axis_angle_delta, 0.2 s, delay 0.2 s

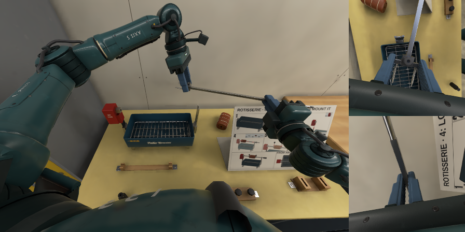R 527 -167 335, 97 23 0, 0 0 -100, 8. L 527 111 342, 0 -32 -95, -100 -1 1, 43. Base. Head 18 44. Camera 108 26 590, 68 22 -69, 31 -95 0

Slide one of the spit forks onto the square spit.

right position: 0.0 0.0 0.0; rotation: 0.87 -0.21 0.45 0.3; gripper: 0.0
left position: 0.0 -6.5 0.0; rotation: 0.45 0.58 -0.68 0.2; gripper: 6.3
base: 0.0 0.0 0.0
head: -0.1 0.0
